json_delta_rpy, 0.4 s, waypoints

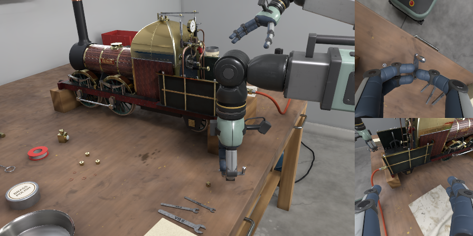R 643 -267 232, 30 75 -59, 93 -36 2, 126, tips 0 -75 146, 12 74 147, -12 74 147. L 503 247 47, 0 0 -100, -46 89 0, 3, tips 0 12 131, 12 -7 130, -12 -8 130. Camera 297 777 463, 48 -76 -44, -86 -52 -4

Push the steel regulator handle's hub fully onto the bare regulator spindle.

{"right": {"position": {"x": -0.3, "y": 0.1, "z": 0.2}}, "left": {"position": {"x": 0.5, "y": -0.2, "z": -33.9}, "grip": 0.00, "thumb": {"thumb_x": 0.0, "thumb_y": -8.5, "thumb_z": -5.5}, "index": {"index_x": 0.0, "index_y": 4.5, "index_z": -2.0}, "middle": {"middle_x": 0.0, "middle_y": 7.1, "middle_z": -3.0}}}
